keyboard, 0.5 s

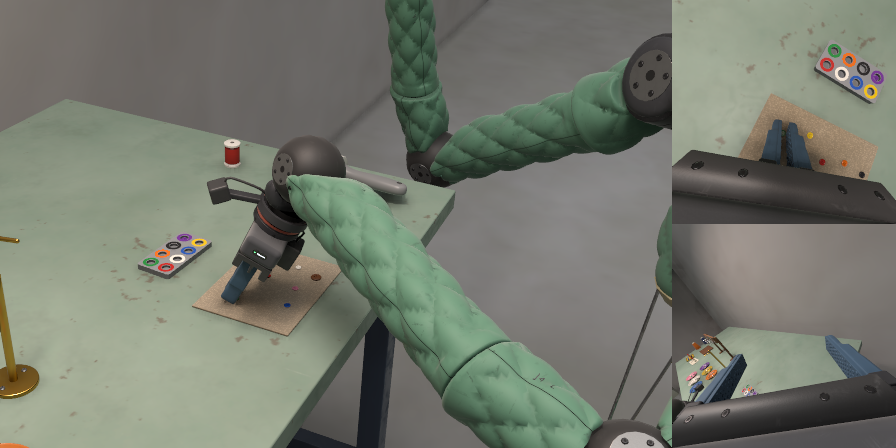R -68 317 1466, -93 18 -33, -31 16 94, 110. L -104 665 974, -45 89 8, 17 0 99, 9. Camera 683, 2 50 87, 100 -5 0

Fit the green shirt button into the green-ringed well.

L> a20 r22 w13 e1
